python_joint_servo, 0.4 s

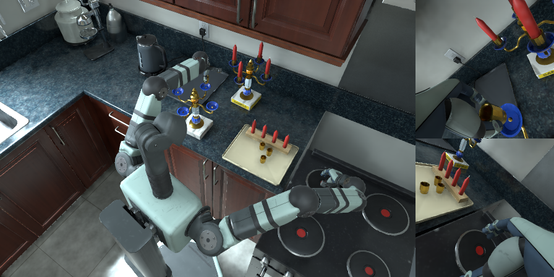R joints 130 29 -21 65 -51 -38 -16, 580 -365 150, -11 23 -97, 90 44 0, 74, tips 12 -4 104, 20 83 105, 5 83 105, -8 34 55. L joints 144 8 3 69 34 -36 3, 633 344 281, 0 0 -100, -80 -60 0, 15, tips 13 -19 105, 13 -55 105, 5 -38 53, -8 -36 47. Torso joints 767. Base. Camera -175 -429 1212, 45 43 -78, 68 -74 -1
right.servo_j([2.271, 0.503, -0.370, 1.140, -0.890, -0.657, -0.284])
right.gripper.move(0.074)
right.move_thumb(0.012, -0.004, 0.104)
right.move_index(0.020, 0.083, 0.105)
right.move_middle(0.005, 0.083, 0.105)
right.move_ring(-0.008, 0.034, 0.055)
left.servo_j([2.514, 0.134, 0.049, 1.203, 0.595, -0.632, 0.045])
left.gripper.move(0.015)
left.move_thumb(0.013, -0.019, 0.105)
left.move_index(0.013, -0.055, 0.105)
left.move_middle(0.005, -0.038, 0.053)
left.move_ring(-0.008, -0.036, 0.047)
torso.move(0.767)
base.move(0.000, 0.000, 0.000)

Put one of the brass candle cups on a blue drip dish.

right.servo_j([2.272, 0.503, -0.371, 1.141, -0.890, -0.657, -0.284])
right.move_thumb(0.012, -0.005, 0.105)
right.move_index(0.020, 0.082, 0.105)
left.servo_j([2.503, 0.157, 0.037, 1.226, 0.602, -0.597, 0.061])
left.gripper.move(0.000)
left.move_thumb(0.014, -0.030, 0.102)
left.move_index(0.014, -0.044, 0.102)
left.move_ring(-0.008, -0.035, 0.048)
